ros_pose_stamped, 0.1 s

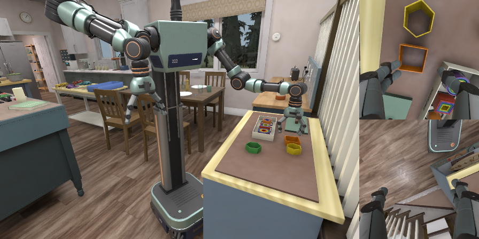R 363 -368 309, 0 0 -100, 0 100 0, 126, tips 0 -75 146, 12 74 147, -12 74 147. L 557 378 82, 0 -1 -100, -79 -62 1, 75, tips 0 46 145, 12 -45 147, -12 -45 147. Base. Camera 968 -616 534, -78 51 -36, 56 82 -5
right_pose: {position: {x: 0.3633, y: -0.3685, z: 0.3087}, orientation: {x: 0.000, y: -1.000, z: -0.001, w: 0.001}}
right_gripper: {position: 0.1261}
right_thumb: {thumb_x: 0.0000, thumb_y: -0.0749, thumb_z: 0.1456}
right_index: {index_x: 0.0115, index_y: 0.0737, index_z: 0.1467}
right_middle: {middle_x: -0.0115, middle_y: 0.0737, middle_z: 0.1467}
left_pose: {position: {x: 0.5570, y: 0.3778, z: 0.0817}, orientation: {x: 0.900, y: -0.437, z: -0.001, w: 0.004}}
left_gripper: {position: 0.0746}
left_thumb: {thumb_x: 0.0000, thumb_y: 0.0463, thumb_z: 0.1454}
left_index: {index_x: 0.0115, index_y: -0.0453, index_z: 0.1466}
left_middle: {middle_x: -0.0115, middle_y: -0.0454, middle_z: 0.1465}
base: {forward: 0.0000, left: 0.0000, turn_left: 0.000}

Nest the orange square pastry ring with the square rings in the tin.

right_pose: {position: {x: 0.3636, y: -0.3687, z: 0.3086}, orientation: {x: 0.000, y: -1.000, z: -0.001, w: 0.001}}
right_index: {index_x: 0.0115, index_y: 0.0736, index_z: 0.1468}
right_middle: {middle_x: -0.0115, middle_y: 0.0736, middle_z: 0.1468}
left_pose: {position: {x: 0.5766, y: 0.3806, z: 0.0715}, orientation: {x: 0.874, y: -0.486, z: 0.000, w: -0.001}}
left_gripper: {position: 0.0750}
left_thumb: {thumb_x: 0.0000, thumb_y: 0.0466, thumb_z: 0.1454}
left_index: {index_x: 0.0115, index_y: -0.0460, index_z: 0.1466}
left_middle: {middle_x: -0.0115, middle_y: -0.0461, middle_z: 0.1465}
base: {forward: 0.0000, left: -0.0002, turn_left: 0.000}
